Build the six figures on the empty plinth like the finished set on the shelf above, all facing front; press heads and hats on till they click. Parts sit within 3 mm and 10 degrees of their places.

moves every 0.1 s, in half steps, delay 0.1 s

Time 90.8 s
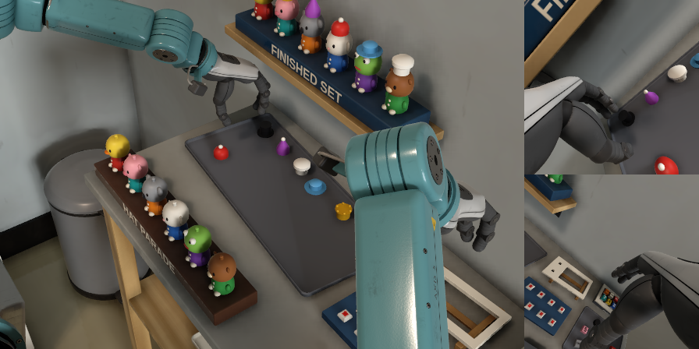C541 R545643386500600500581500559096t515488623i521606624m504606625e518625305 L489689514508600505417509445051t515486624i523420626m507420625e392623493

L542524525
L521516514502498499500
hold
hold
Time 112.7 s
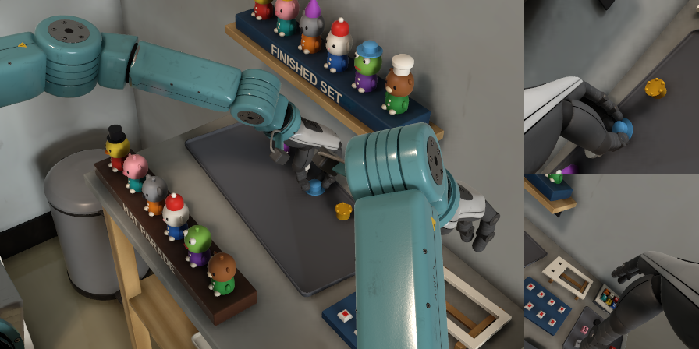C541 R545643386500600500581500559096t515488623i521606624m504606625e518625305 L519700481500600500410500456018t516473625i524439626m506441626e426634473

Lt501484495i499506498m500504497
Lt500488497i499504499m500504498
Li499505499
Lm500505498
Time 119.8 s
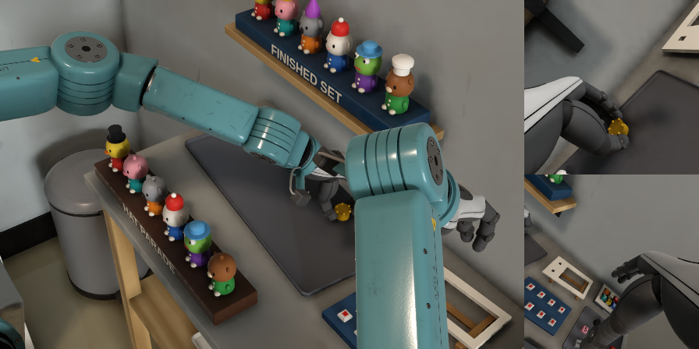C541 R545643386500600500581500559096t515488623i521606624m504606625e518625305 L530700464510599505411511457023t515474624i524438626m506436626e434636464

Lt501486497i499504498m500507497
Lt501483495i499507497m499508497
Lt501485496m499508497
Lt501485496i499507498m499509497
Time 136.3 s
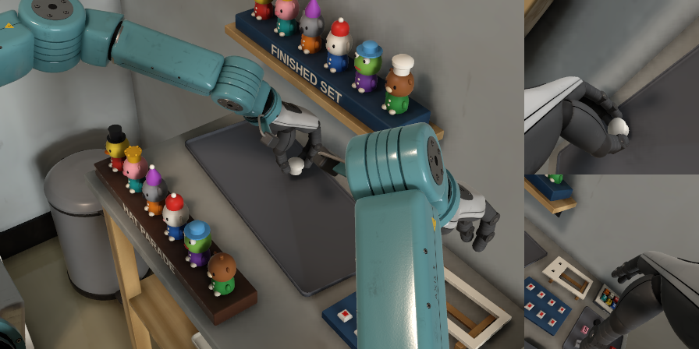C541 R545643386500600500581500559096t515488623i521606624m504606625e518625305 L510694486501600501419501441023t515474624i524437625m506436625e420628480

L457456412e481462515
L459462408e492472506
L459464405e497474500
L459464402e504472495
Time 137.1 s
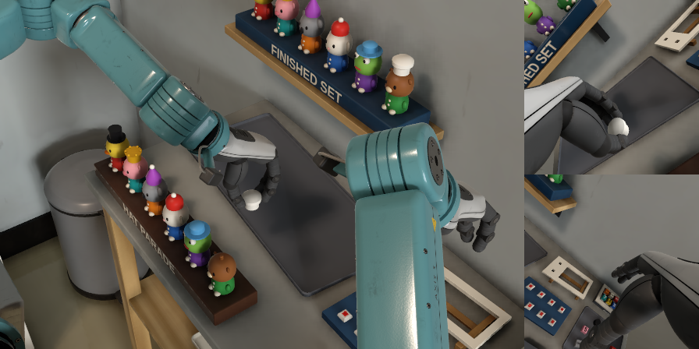C541 R545643386500600500581500559096t515488623i521606624m504606625e518625305 L492678446501600501419501441023t515474624i524437625m506436625e418615481

L465474403e537476466
L469476408e539482462
L475482423e536486462
L483490442
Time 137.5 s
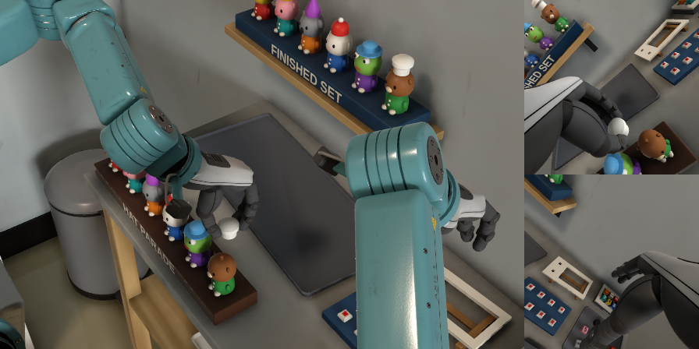C541 R545643386500600500581500559096t515488623i521606624m504606625e518625305 L485673426501600501419501441023t515474624i524437625m506436625e426611474

L492496471
L498498491498500501500t502483496i499508498
hold
hold
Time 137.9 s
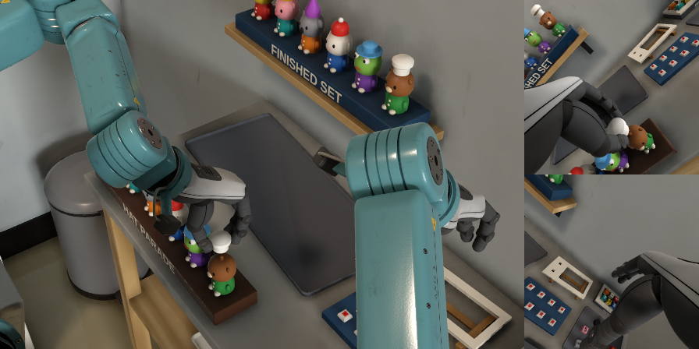C541 R545643386500600500581500559096t515488623i521606624m504606625e518625305 L483672420500600500419500441022t515474624i524437625m507436625e429610469

L500512500
L500522500
L500524500
L501522502
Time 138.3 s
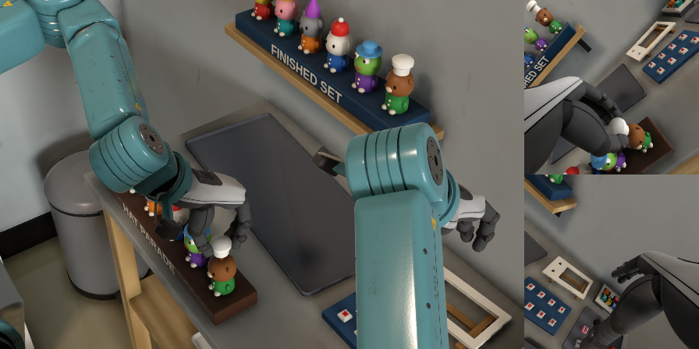C541 R545643386500600500581500559096t515488623i521606624m504606625e518625305 L483675420500600500419500441022t515474624i525437626m507436625e430611469

L501524502
L500524500
hold
hold
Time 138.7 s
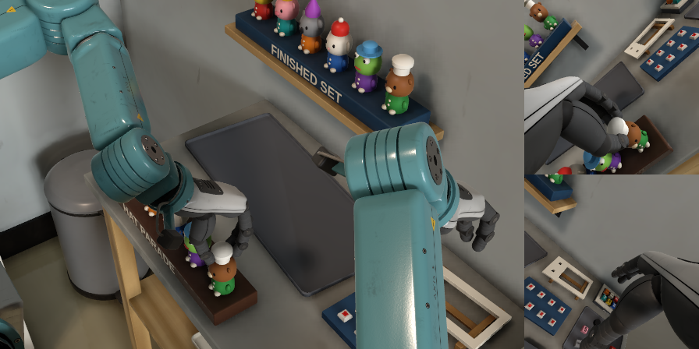C541 R545643386500600500581500559096t515488623i521606624m504606625e518625305 L483678420501600500419500441022t515474624i525437626m507436625e430614469

L500512500
hold
Li498508497m499506498
hold
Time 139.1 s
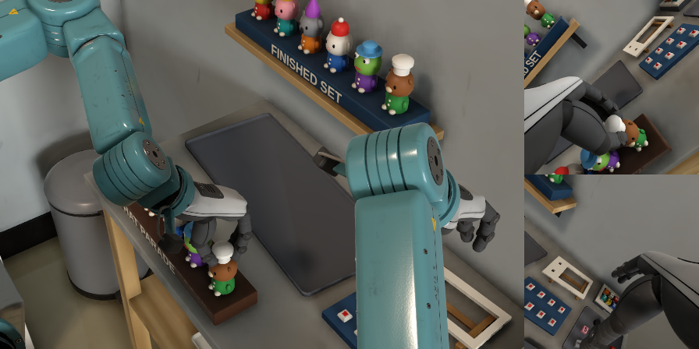C541 R545643386500600500581500559096t515488623i521606624m504606625e518625305 L483680420500600500419500441016t516469624i524439625m506438624e430615469

L500498500t501493498i499504499m500503499
L500494500t501500500i501499500m501500500
L500492500t500501500i501499500m501499500
L500492500t500501500i500498500m500498500
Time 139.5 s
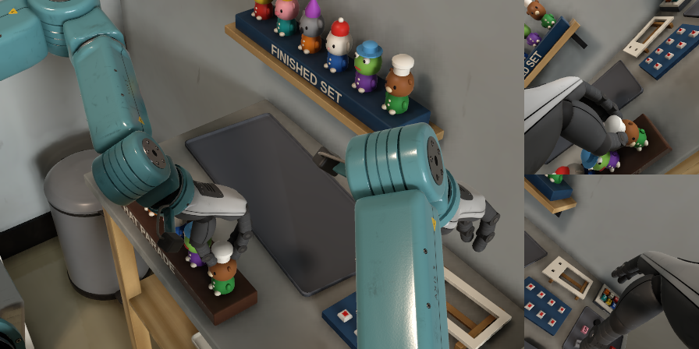C541 R545643386500600500581500559096t515488623i521606624m504606625e518625305 L483679420500600500419500441018t516471624i525438625m506438625e430615469

L501494502t500501500i500498500m500498500
Lt500502500i500497500m500497500
L500498500t500509500i500489500m500490500
Lt500514500i499484500m500486500
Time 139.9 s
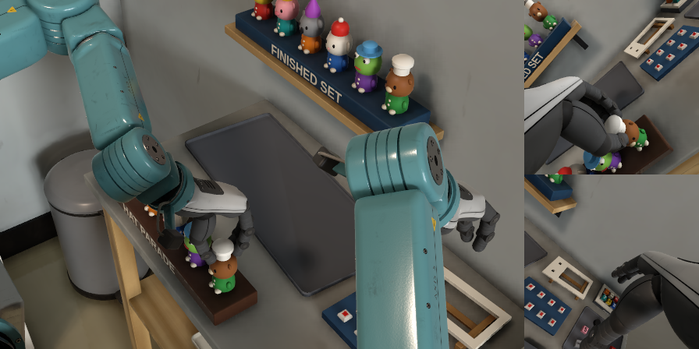C541 R545643386500600500581500559096t515488623i521606624m504606625e518625305 L484678420500600500419500441024t516473624i525435625m507434625e430614469

L500488500t499518500i499482500m500483500
L500470500t499514500i499486500m500486500
L500452500i500492500e493466501
L497442500
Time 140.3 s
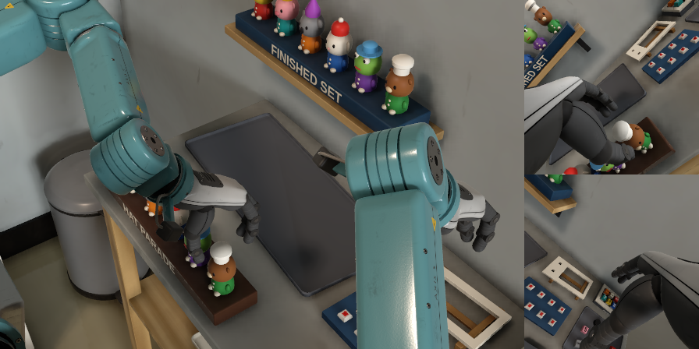C541 R545643386500600500581500559096t515488623i521606624m504606625e518625305 L483674420500600500419500441062t515492624i524415625m507415625e430613470

L499436498
L500438500
L500444500
L500452500
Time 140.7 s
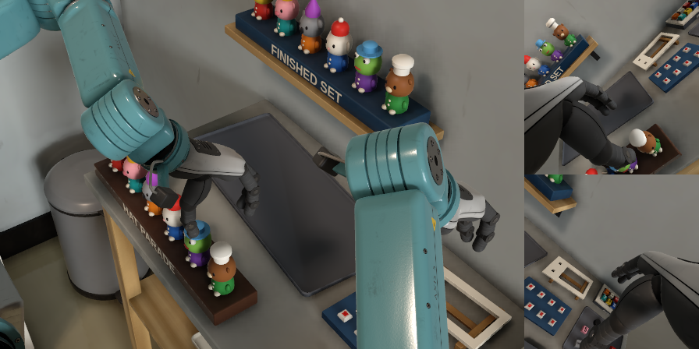C541 R545643386500600500581500559096t515488623i521606624m504606625e518625305 L483661420500600500419500441066t515494624i524413625m507413625e428605470

L500468500
L500486500
hold
hold
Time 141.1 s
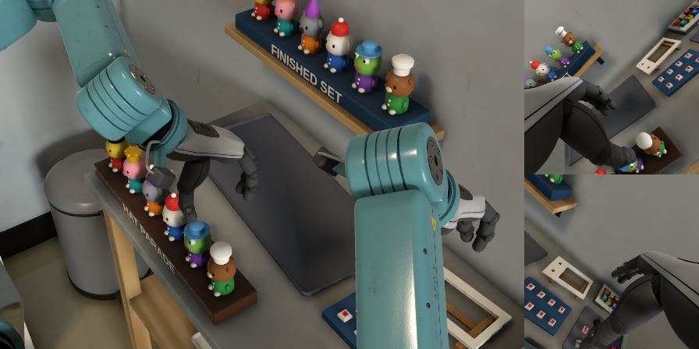C541 R545643386500600500581500559096t515488623i521606624m504606625e518625305 L483655420500600500419500441066t515494624i524413625m507413625e427601469

hold
hold
hold
hold
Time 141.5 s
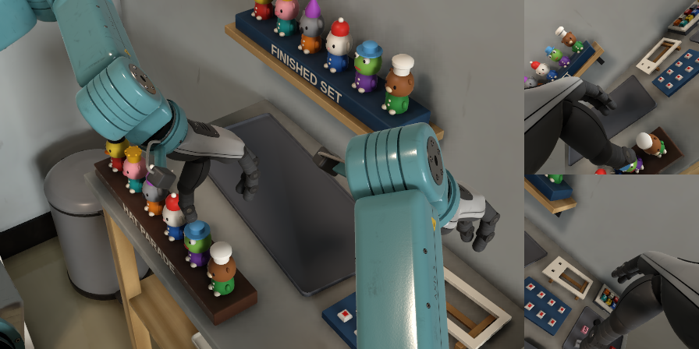C541 R545643386500600500581500559096t515488623i521606624m504606625e518625305 L483655420500600500419500441066t515494624i524413625m507413625e427601469

hold
hold
hold
hold
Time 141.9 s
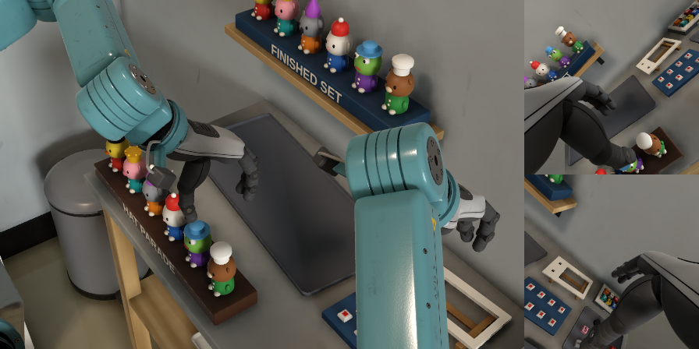C541 R545643386500600500581500559096t515488623i521606624m504606625e518625305 L483655420500600500419500441066t515494624i524413625m507413625e427601469

done
